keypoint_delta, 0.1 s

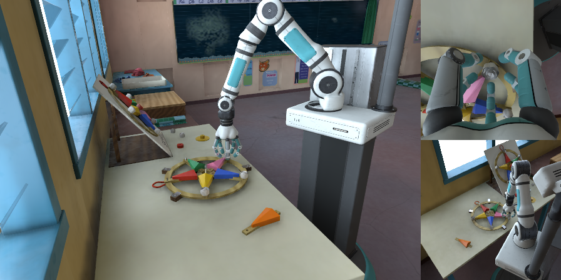R 56 560 1214, 0 100 1, 58 1 -81, 58, tips 0 -37 147, 35 -11 147, 22 30 146, -22 31 147, -35 -11 147. Base. Camera 610, -2 37 93, 100 5 0

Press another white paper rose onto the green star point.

R499477500497500504503500496t500498500i502499500m502502500r499501500l498499500 B500500500
